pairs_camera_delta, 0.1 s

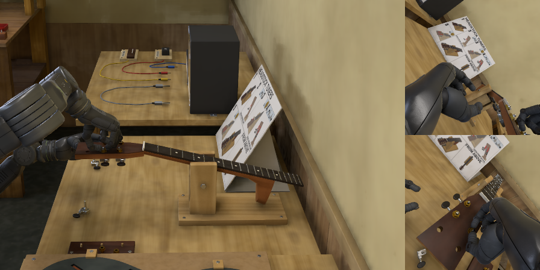R -253 43 1608, -2 92 39, 94 -12 32, 2, tips 15 34 107, 18 57 109, 6 45 63, -10 43 56, -22 41 51. L -286 28 1747, 79 12 -60, -61 30 -74, 14, tips 15 -26 124, 15 -67 125, 7 -43 74, -10 -40 66, -21 -39 60. Base. Camera 865, 2 -92 -39

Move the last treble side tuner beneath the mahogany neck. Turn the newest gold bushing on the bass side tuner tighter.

R: position x=+1 y=+2 z=-2 rotation rx=-0.3 ry=+0.3 rz=+0.2 grip=-2 thumb thumb_x=+1 thumb_y=+1 thumb_z=+0 index index_x=+0 index_y=-1 index_z=+0 middle middle_x=+0 middle_y=+0 middle_z=+0 ring ring_x=+0 ring_y=-1 ring_z=+1 little little_x=+1 little_y=+0 little_z=+1 | L: position x=+0 y=+0 z=-1 rotation rx=+0.1 ry=+0.0 rz=+0.0 thumb thumb_x=+0 thumb_y=+0 thumb_z=+0 index index_x=+0 index_y=+0 index_z=+0 middle middle_x=+0 middle_y=+0 middle_z=+0 ring ring_x=+0 ring_y=+0 ring_z=+0 little little_x=+0 little_y=+0 little_z=+0 | base forward=+0 left=+0 turn_left=+0.0
